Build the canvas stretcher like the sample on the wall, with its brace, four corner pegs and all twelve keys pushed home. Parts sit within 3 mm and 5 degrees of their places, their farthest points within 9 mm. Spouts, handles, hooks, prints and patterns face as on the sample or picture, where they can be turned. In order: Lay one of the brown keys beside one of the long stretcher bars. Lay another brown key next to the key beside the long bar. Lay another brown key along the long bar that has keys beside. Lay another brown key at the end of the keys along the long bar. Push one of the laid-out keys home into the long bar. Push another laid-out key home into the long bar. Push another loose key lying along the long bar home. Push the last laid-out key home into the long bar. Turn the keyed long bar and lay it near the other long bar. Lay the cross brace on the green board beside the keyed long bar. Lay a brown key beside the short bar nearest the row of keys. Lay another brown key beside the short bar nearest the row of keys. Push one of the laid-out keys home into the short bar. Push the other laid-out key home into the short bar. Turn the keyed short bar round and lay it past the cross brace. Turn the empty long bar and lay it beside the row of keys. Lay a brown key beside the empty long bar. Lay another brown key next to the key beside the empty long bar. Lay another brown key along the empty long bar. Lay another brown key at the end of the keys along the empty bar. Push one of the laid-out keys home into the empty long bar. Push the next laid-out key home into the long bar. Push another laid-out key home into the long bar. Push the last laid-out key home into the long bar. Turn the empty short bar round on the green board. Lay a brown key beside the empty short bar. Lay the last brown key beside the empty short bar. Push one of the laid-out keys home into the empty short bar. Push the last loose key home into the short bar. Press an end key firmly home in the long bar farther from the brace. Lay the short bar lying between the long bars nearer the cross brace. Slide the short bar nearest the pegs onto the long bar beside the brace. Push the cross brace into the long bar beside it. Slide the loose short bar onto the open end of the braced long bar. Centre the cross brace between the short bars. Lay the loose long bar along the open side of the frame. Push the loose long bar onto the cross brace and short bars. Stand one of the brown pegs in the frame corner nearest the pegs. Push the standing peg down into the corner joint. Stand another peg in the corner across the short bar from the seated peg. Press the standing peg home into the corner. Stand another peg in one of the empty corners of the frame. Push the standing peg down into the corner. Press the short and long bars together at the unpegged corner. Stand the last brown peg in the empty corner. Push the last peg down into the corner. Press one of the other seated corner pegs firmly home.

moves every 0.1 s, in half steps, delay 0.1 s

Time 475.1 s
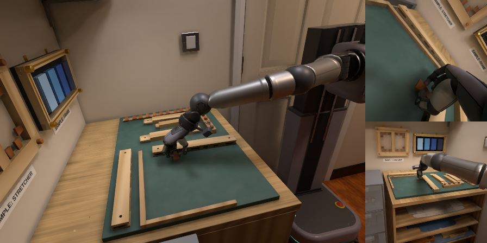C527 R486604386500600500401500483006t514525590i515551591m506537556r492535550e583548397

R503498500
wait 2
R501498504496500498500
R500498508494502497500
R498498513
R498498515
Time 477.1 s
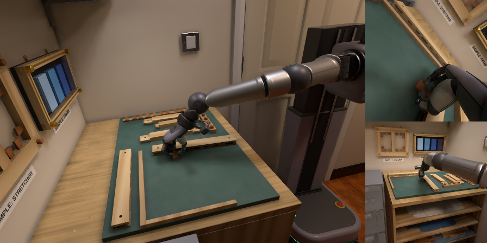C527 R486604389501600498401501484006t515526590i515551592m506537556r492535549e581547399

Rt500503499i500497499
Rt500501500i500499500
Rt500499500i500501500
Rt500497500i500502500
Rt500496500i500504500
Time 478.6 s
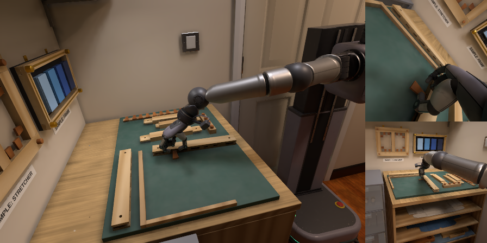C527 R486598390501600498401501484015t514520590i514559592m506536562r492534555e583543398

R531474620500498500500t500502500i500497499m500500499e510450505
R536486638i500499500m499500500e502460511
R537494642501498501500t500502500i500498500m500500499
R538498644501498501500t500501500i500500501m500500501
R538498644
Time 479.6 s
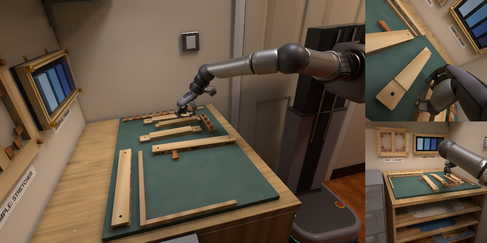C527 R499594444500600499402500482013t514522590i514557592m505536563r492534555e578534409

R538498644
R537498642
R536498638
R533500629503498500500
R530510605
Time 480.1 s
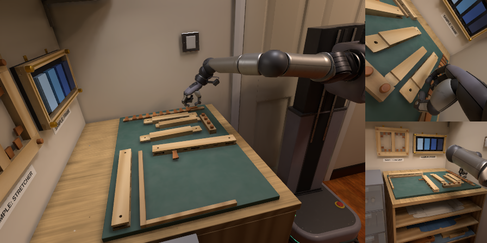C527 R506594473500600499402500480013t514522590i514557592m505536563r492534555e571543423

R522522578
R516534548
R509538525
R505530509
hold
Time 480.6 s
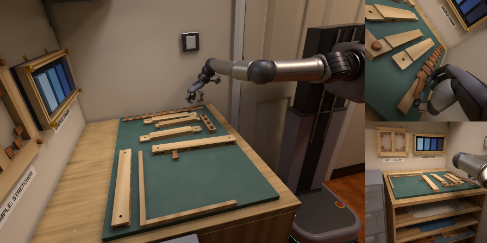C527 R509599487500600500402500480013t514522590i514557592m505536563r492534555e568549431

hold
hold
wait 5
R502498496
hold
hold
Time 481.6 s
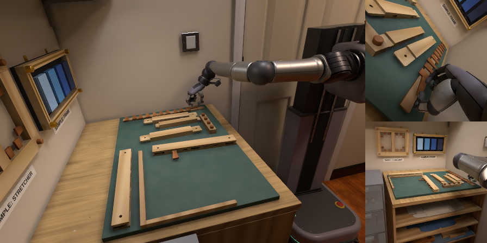C527 R509601487500600500402500480013t514522590i514557592m505536563r492534555e568549431

R501498499
hold
R501494499
R501480499
R496464498
R474460492
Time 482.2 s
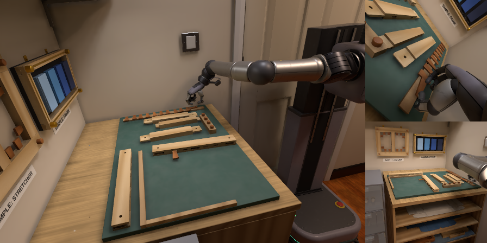C527 R509598487500600500402500480013t514522590i514557592m505536563r492534555e568549430

R451466488
R444490486
R455514489
R474530492
R488532495
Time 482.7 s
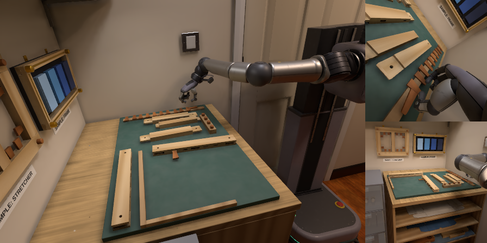C527 R500597485500600500402500480013t514522590i514557592m505536563r492534555e568552434

R496524496
hold
hold
hold
hold
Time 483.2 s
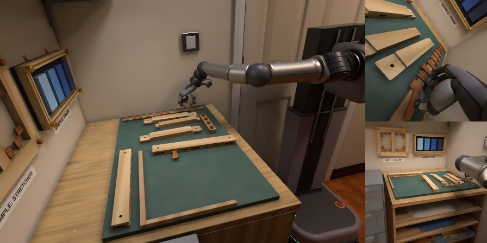C527 R499601484500600500402500480013t514522590i514557592m505536563r492534555e568552434

R505508493
R505516488
R504522486
R503520489
R503514494
hold
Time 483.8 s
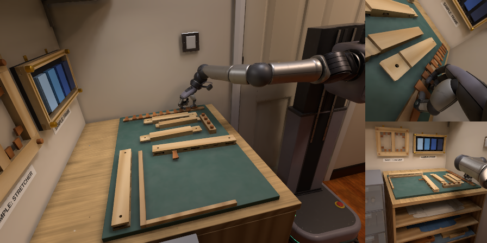C527 R499604483500600500402500480013t514522590i514557592m505536563r492534555e568551433

hold
Rt501503501i500496500
Rt501504501i501495500
Ri501495500
Ri501495500
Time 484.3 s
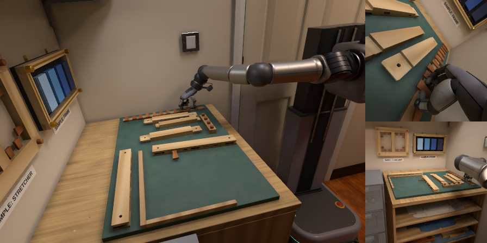C527 R499604483500600500402500480009t514524590i515554592m505536563r492534555e568551433

Ri499500500
Rt500502501
Rt500498500i500499499
Rt500499500i501495499m500500498r500500499
Rm500500497r500500497
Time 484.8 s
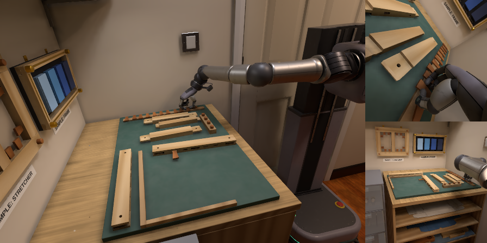C527 R499604482500600500402500480006t514526589i515553591m505536563r492534555e568551433

Rt500501500
Ri500497499m500500497
Rm500500497r500500498
hold
hold
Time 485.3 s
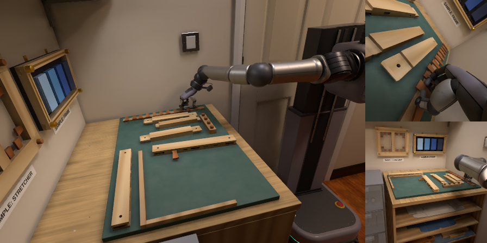C527 R499604482500600500402500480006t514526589i515551592m505537558r492534551e568551433

R503480500m500500498r500501499
R503458494
R500440467t501503499i501496498r500501499
R500436435500502500500i501497499e510466445
R498452399t500502499m500500501
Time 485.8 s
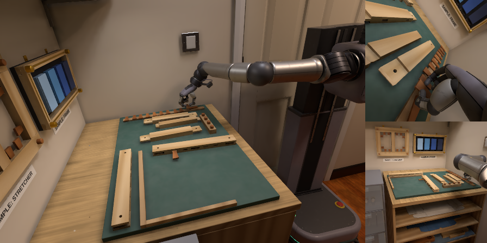C527 R499597479500600500402500480006t515526590i515551592m505537556r492535550e569548429

R499474377500504500500i500497499r500500501
R498490364
R499496358
R499498358500502500500
R499498358500502500500
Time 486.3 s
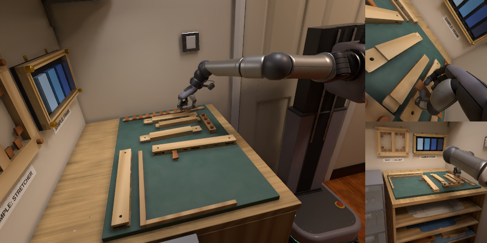C527 R498594455500600500402500482006t515526590i515551592m505537557r492535551e574540414

R497498360500504500500
R497498360
R497498360500504500500
R499498358
R497498360e539508451
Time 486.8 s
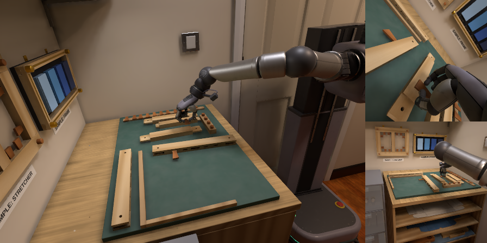C527 R497594424500600500401500485006t515526590i515551592m505537557r492535551e585535398

R497498360500502500500e535518455
R497498360500504500500e530524459
R498498364e523528466
R499504382e520528474
R499512404499502501500e511530482
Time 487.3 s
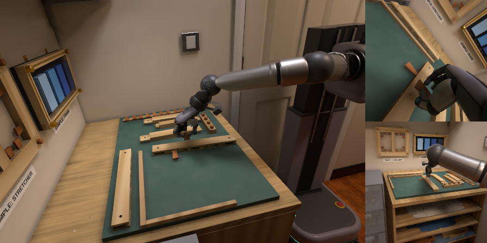C527 R496594399500600500401500486006t515526590i515551592m505537557r492535551e591538391

R500528435
R501542459
R501548480
R502546493
R501530499
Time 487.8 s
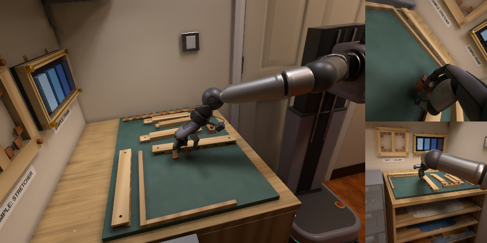C527 R496602387500600500401500487006t515526590i515551592m505537557r492535551e592544388

hold
hold
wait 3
R503498503
R503500503
R503500503
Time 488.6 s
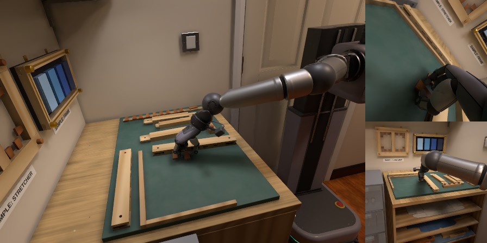C527 R496604387500600500401500487006t515526590i515551592m505537557r492535551e592544389

hold
hold
hold
R501496507496500501500
R499494511494500503500
R499494517496500504500
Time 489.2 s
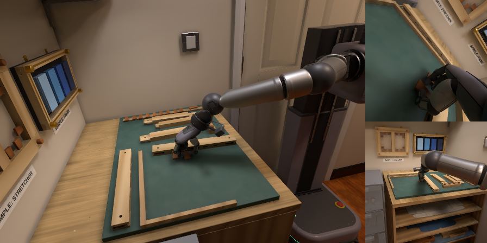C527 R496604388499600499401499487006t515526590i515551592m505537557r492535551e591544389

R499496517
R499496517
R499496514
hold
hold
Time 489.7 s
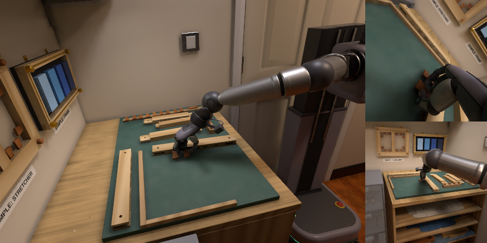C527 R495604391498600497401497487005t515526590i515551592m505537557r492535551e591542390

R503498503t500501500i500498499
Rt500502501i500498501m500500506r500499505
Rt500504501i500496501
Rt500504501
Rt500504501i501496500
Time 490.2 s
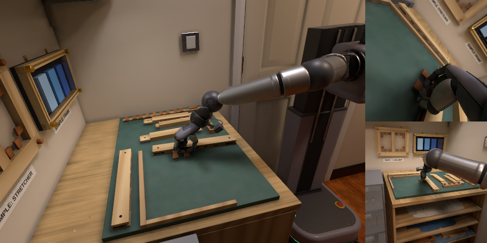C527 R495604391498600497401497487000t515530590i516546592m506536562r492534555e591542390

R501498501t500504500
R501498504t500504500
Rt500504500
Rt500501499i500497499m500500499
Rt500502498i500496498m500500498r500500498
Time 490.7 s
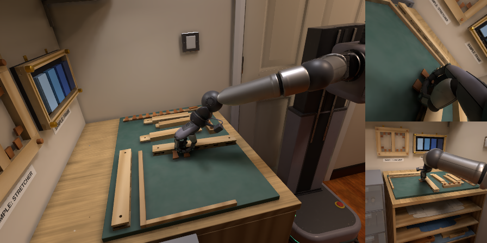C527 R495604392498600497401497487000t514534591i516544592m506537563r492534556e590542390

Rm500500497
Rt500499499i500501499m500500499
Rt500493501i499509500m500500501r500500501
Rt500489500i498514500
Rm500500502
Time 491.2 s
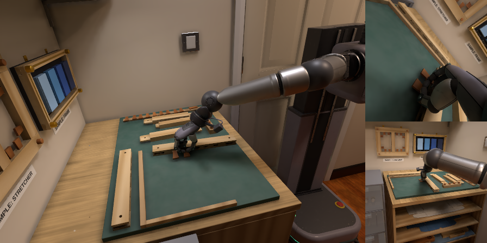C527 R495604392498600497401497487003t514528591i515550592m506537561r492534555e590542390

Rt500494500i499507500
hold
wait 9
R503496500
R503482500
R503466500
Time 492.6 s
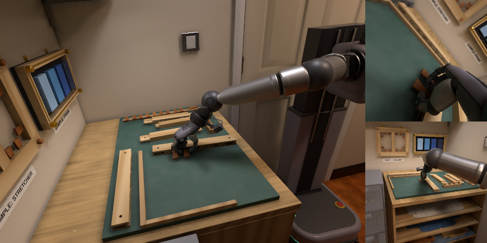C527 R495604392498600497401497487012t514522591i514557592m506537562r492534555e590542390

R501450501
R501440501
R503442500
R503450500
R503468500
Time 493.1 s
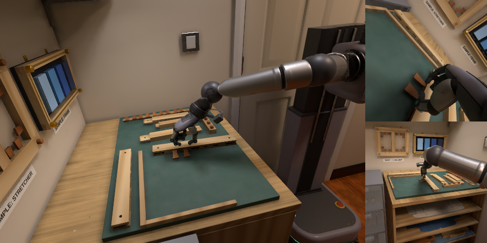C527 R495595392498600497401497487012t514522591i514557592m506537562r492534555e592539390

R501482501
hold
hold
hold
hold
B504496500
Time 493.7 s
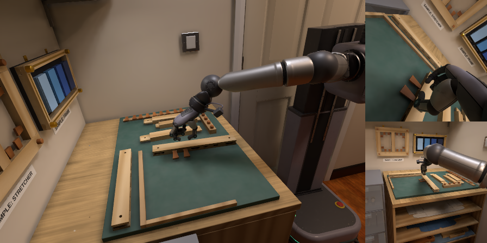C527 R495591392498600497401498487012t514522591i514557592m506537562r492534555e592537390

B510490501
B518483501
B525476502
B531469502
B536464503
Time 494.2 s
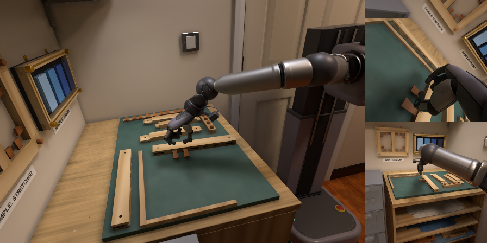C527 R490591384498600497401497487012t514522591i514557592m506537562r492534555e586537382

B541460503
B544457503
B546455504
B548454504
B548453504
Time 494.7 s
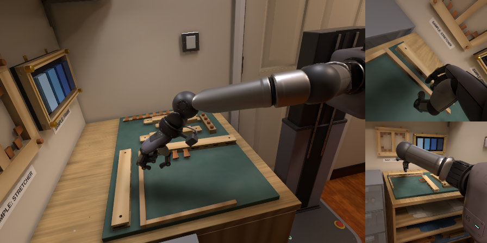C527 R471591351498600497401497485012t514522591i514557592m506537562r492534555e566537348

B547454503
B544457503
B541460503
B536464503
B531469502
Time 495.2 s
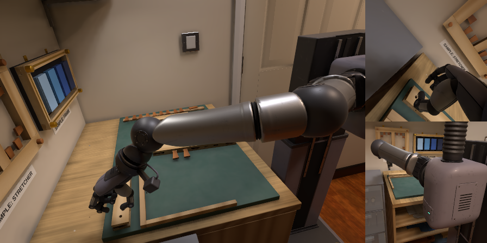C527 R454591323498600497401498484012t514522591i514557592m506537562r492534555e552537324

B526475502
B519482502
B512489501
hold
hold
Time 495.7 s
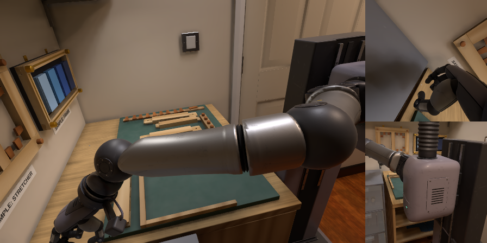C527 R445591306498600498401498484012t514522591i514557592m506537562r492534555e543537308

hold
hold
hold
hold
hold
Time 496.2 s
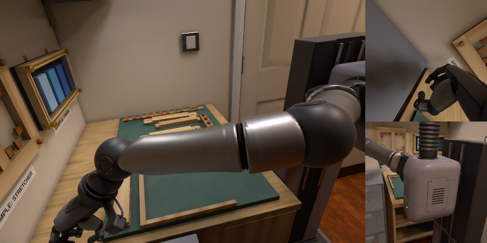C527 R445591307498600497401497484012t514522591i514557592m506537562r492534555e543537308

hold
R512498516500516500500
R520500534500534500500
R534502558501558499500
R544502576500578497500
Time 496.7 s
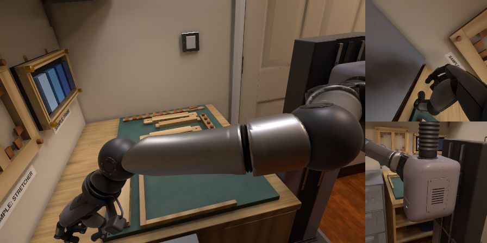C527 R448591311498600498400498499012t514522591i514557592m506537562r492534555e545538306

R551502589500590497500e536550465
R553502595501596499500
R553502598501598499500
R555502596501600499500
R556502598501600499500
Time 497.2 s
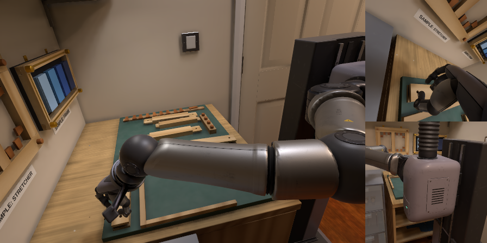C527 R458593330499600499420500560012t514522591i514557592m506537562r492534555e551547300

R555502596501600499500e484544506
R554502599501600499500e475542514
R553502598501600499500e468534521
R553502598501600499500e460526528
R555500596500600500500e454518533
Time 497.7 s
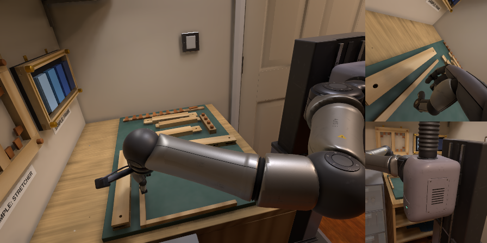C527 R468593347500600500471500596012t514522591i514557592m506537562r492534555e548554302

R556500598500600500500
R556498598500600500500
R555498596500600500500
R555498596500598500500
R555498596500598500500
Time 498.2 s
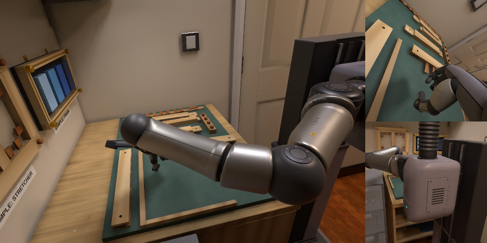C527 R479594369499600500546501589012t514522591i514557592m506537562r492534555e536556312

R555498596501598499500
R555498596501598499500
R553498595500598500500
R547500582500588500500
R539504564500574500500
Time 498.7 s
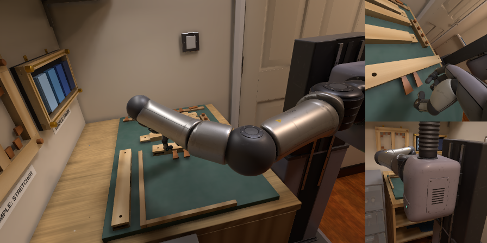C527 R490594388500600500592500540012t514522591i514557592m506537562r492534555e525554327

R529516544500550500500
R518526526
R511522515
R505512506
hold
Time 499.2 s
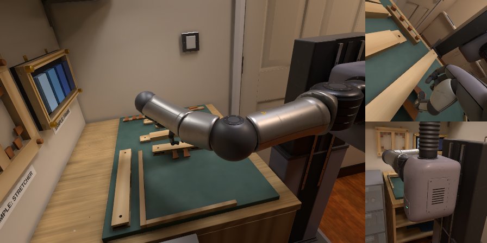C527 R493597395500600500598500519012t514522591i514557592m506537562r492534555e522554334

hold
hold
R501490499500490500500
R500482497500476500500
R502484496500452500500
R502494496500428500500
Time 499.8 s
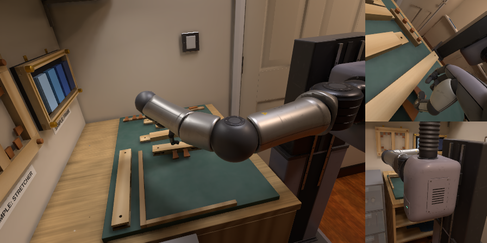C527 R493596395500600500595500530012t514522591i514557592m506537562r492534555e523554331

R500504494500412500500
R500510494501404499500e545512427
R502514496501400499500e547512430
R502516496501398499500e549508434
R500516497501398499500e550498439
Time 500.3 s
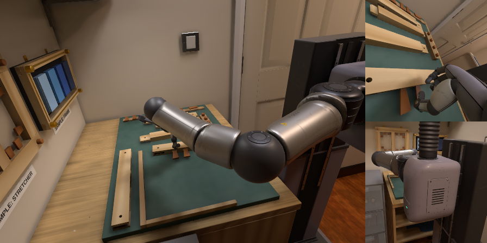C527 R493598394500600500557500582012t514522591i514557592m506537562r492534555e531555318

R500516497500400500500e545490448
R500516497500402500500
R500516497503406500500
R500512497503420500500
R501508499503438500500
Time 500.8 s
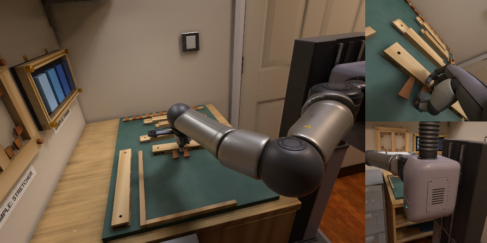C527 R492602393500600499494501600012t514522591i514557592m506537562r492534555e539551309

R503504500503462500500
hold
hold
hold
R501500499
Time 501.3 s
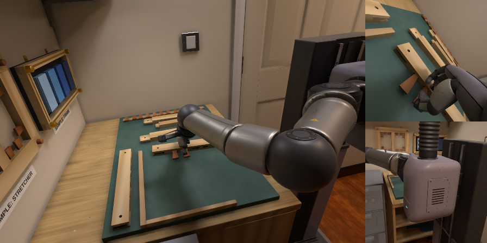C527 R492602393500600501477499597012t514522591i514557591m506537562r492534555e540548308

hold
R501490499
R501472499
R501456499
R503450500
R503456500
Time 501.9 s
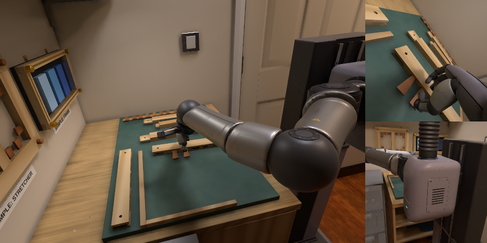C527 R492597393500600501477499597012t514522591i514557592m506537562r492534555e540548308

hold
hold
hold
hold
hold
B498502500
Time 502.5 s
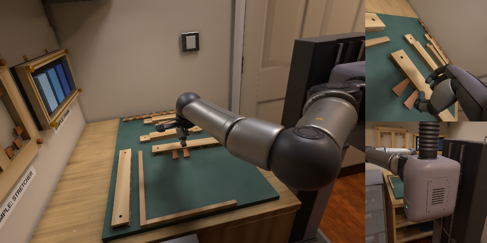C527 R492594393500600501477499597012t514522591i514557592m506537562r492534555e541547308

B492508500
B483517500
R505496506 B474526500
B466534500
B461539500
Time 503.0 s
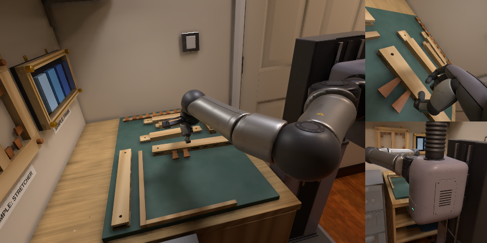C527 R499594403500600501477499597012t514522591i514557592m506537562r492534555e549547320

B457542500
B456544500
B456544500
B459542500
B463537500
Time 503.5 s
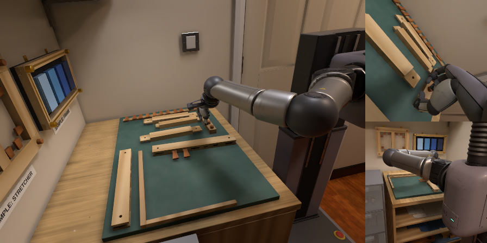C527 R517594431500600501477499597012t514522591i514557592m506537562r492534555e567547349

B468531499
B475524499
B484517500
R502498496500498500500 B493508500
hold
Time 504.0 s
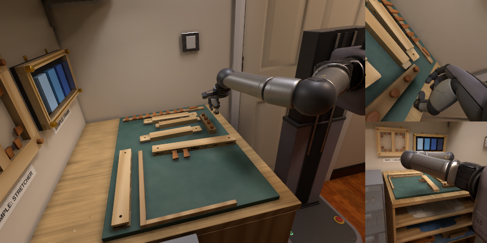C527 R528594448500600500477500597012t514522591i514557592m506537562r492534555e576547363

hold
hold
hold
hold
hold
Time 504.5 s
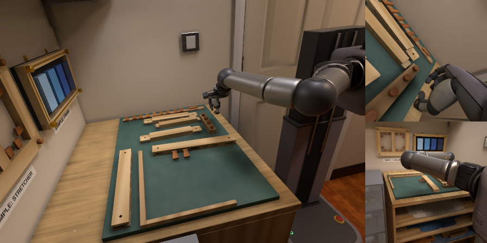C527 R528594448500600500477500597012t514522591i514557592m506537562r492534555e576547363

hold
R491498519
R478498541500498500500
R457498571500496500500
R441498593500494500500
